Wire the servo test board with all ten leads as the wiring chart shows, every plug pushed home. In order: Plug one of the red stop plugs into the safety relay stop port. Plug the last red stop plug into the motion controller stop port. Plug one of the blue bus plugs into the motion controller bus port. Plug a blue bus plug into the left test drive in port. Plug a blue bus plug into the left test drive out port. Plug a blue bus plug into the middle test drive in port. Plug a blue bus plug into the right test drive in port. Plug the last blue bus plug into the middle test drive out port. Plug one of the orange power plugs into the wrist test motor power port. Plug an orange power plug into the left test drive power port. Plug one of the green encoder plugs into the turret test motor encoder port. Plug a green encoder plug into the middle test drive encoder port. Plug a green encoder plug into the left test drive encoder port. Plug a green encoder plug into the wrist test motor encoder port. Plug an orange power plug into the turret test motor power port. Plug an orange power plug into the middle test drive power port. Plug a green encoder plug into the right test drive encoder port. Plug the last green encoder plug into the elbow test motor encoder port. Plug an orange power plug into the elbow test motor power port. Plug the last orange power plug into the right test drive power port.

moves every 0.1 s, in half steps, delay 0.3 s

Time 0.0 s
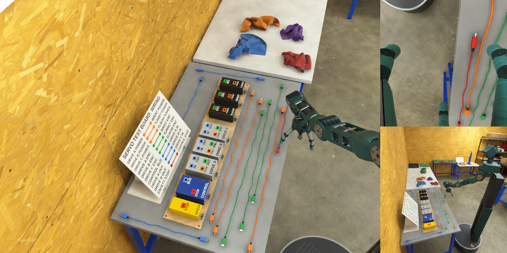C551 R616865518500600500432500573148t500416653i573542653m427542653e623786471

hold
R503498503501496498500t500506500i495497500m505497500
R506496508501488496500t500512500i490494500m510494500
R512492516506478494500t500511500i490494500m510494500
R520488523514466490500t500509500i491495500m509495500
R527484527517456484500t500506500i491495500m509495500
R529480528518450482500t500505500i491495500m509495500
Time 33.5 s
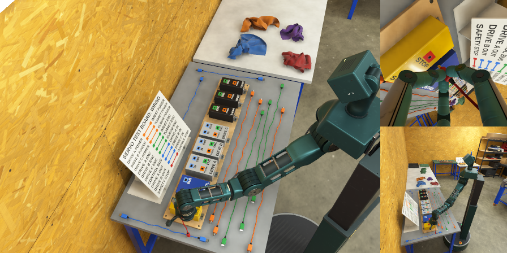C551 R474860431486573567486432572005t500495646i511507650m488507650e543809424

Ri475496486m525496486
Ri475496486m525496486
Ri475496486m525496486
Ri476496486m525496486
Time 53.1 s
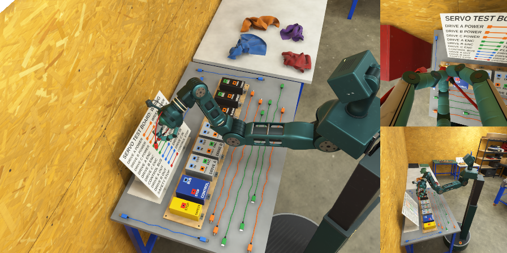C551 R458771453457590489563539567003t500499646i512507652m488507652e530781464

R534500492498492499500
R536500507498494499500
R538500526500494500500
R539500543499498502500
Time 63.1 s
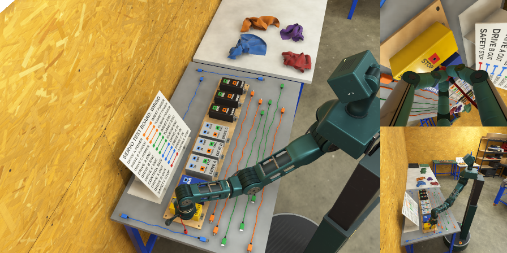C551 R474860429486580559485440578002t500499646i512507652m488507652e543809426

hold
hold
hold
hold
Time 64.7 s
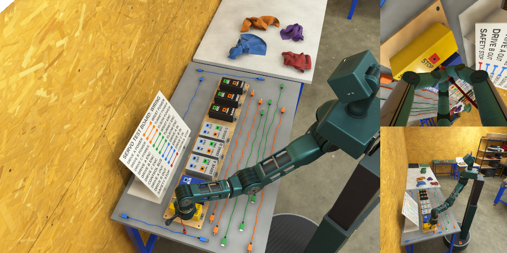C551 R474860429486580559485440578002t500499646i512507652m488507652e543809426

hold
hold
hold
hold
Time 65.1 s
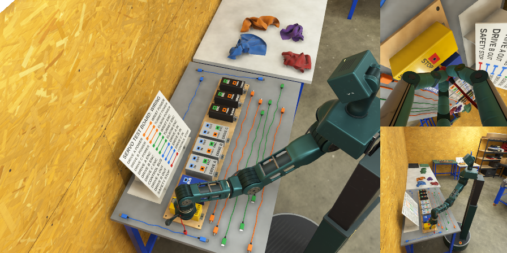C551 R474860429486580559485440578002t500499646i512507652m488507652e543809426

hold
hold
hold
hold
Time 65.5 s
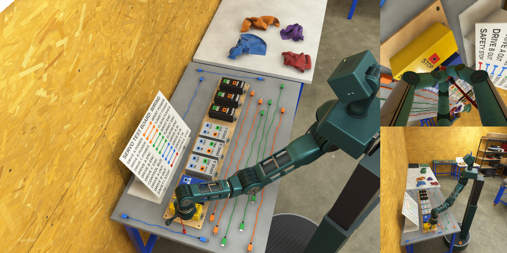C551 R474860429486580559485440578002t500499646i512507652m488507652e543809426

hold
hold
hold
hold
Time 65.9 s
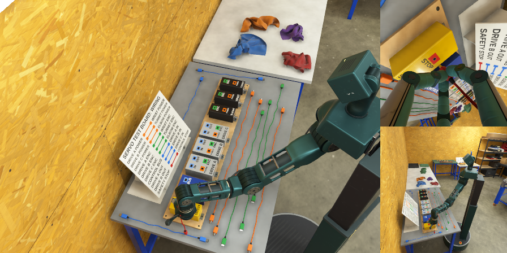C551 R474860429486580559485440578002t500499646i512507652m488507652e543809426

hold
hold
hold
hold
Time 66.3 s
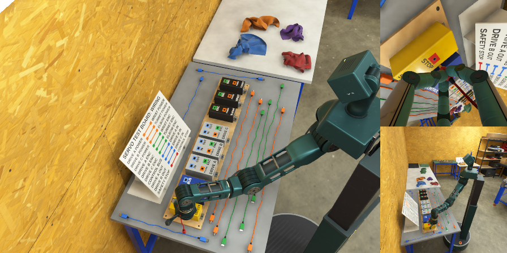C551 R474860429486580559485440578002t500499646i512507652m488507652e543809426

R500494500498502499500
R500486500496506499500
R500478500492510498500
R500472500491512495500
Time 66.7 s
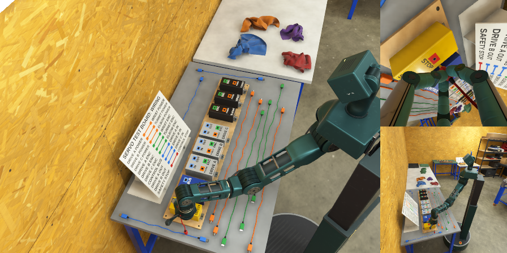C551 R474860429487580559485440579002t500499646i512507652m488507652e543809426

R499462502487516494500
R499454502483518493500
R501446504481522492500
R500440506478526489500
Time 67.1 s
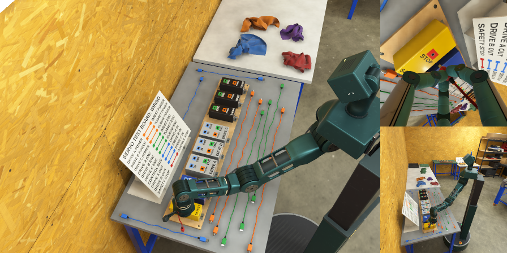C551 R474855429493583555490445583002t500499646i512507652m488507652e541807427

R501432509476528489500
R501424511472530487500
R502416515469534486500
R502410520467536486500
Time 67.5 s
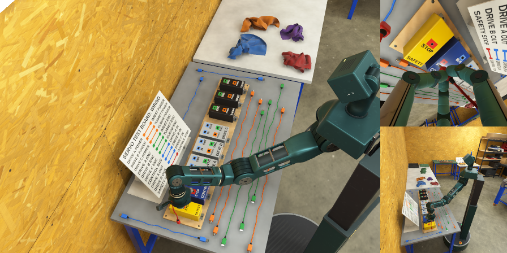C551 R474843429507590542502458591002t500499646i512507652m488507652e535799431

R505404525465536485500
R506402529465536485500
R507404533464536487500
R509406538464534487500
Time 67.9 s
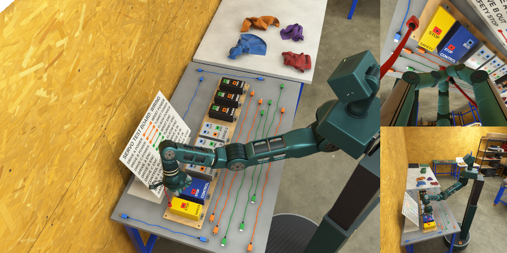C551 R475825432524596517522478595002t500499646i512507652m488507652e529787440

R511410545465532485500
R515414548465532483500
R516420551467530484500
R518424551469528486500
